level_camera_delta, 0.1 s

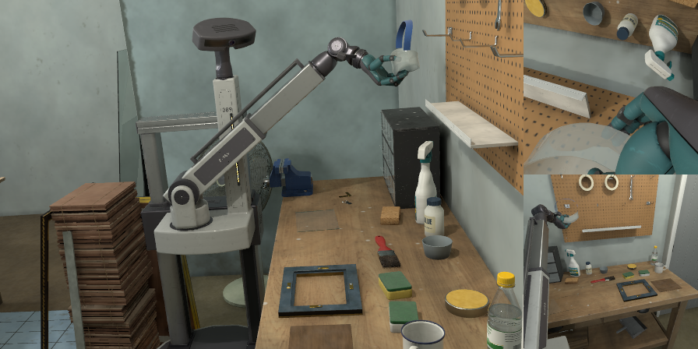R 417 217 1822, 76 -21 -61, 23 97 -5, 36, tips 16 18 122, 21 68 123, 4 69 123, -12 67 120, -28 65 108. Camera 745, -3 27 96, 100 10 0

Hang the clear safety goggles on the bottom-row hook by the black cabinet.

R505501500500500500485t501519496i499489498m500493498r500496499l500501500
